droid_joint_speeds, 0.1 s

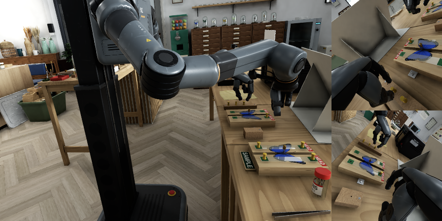R joints 33 47 -37 97 77 -63 -35, 580 -149 95, 1 0 -100, 34 94 0, 16, tips 17 24 108, 26 69 109, 6 43 74, -13 40 66. L joints 4 33 -29 113 22 -57 16, 533 154 55, 6 -5 -100, -91 41 -8, 7, tips 16 -30 123, 25 -63 125, 6 -44 75, -13 -40 66. Torso joints 663. Base. Camera 323 -887 395, -16 92 -35, 99 13 -8

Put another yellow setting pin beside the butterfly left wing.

[0.00, 0.00, 0.00, 0.00, 0.00, 0.00, -0.01, 0.83, 0.000, 0.000, 0.000, 0.000, 0.000, 0.000, 0.000, 0.000, 0.000, 0.000, 0.000, 0.000, -0.01, -0.04, -0.04, -0.10, -0.04, 0.09, -0.01, 0.92, 0.000, 0.000, 0.000, 0.000, 0.000, 0.000, 0.000, 0.000, 0.000, 0.000, 0.000, 0.000, 0.000, 0.000, 0.000, 0.00]
